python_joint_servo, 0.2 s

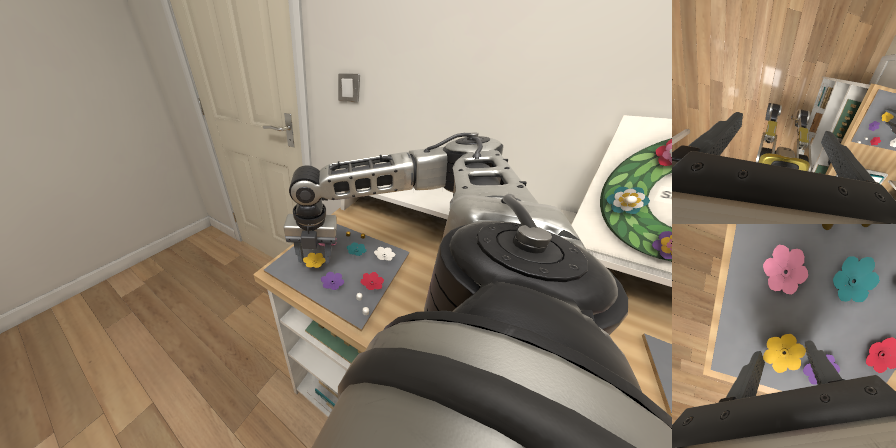R joints 86 82 -97 114 79 -81 93, 373 -395 46, 6 -9 -99, -86 -52 0, 57. L joints 150 22 -120 84 -36 97 -130, 390 106 395, 0 0 -100, 0 -100 0, 110. Torso joints 376. Base. Head -56 35. Camera 89 -73 446, 46 -68 -57, -83 -56 0
right.servo_j([1.505, 1.426, -1.695, 1.994, 1.377, -1.406, 1.619])
right.gripper.move(0.057)
left.servo_j([2.624, 0.379, -2.086, 1.457, -0.635, 1.698, -2.266])
left.gripper.move(0.110)
torso.move(0.376)
base.move(0.000, 0.000, 0.000)
head.move(-0.977, 0.612)

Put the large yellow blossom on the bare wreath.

right.servo_j([1.543, 1.436, -1.653, 2.005, 1.415, -1.476, 1.609])
right.gripper.move(0.055)
head.move(-0.976, 0.612)
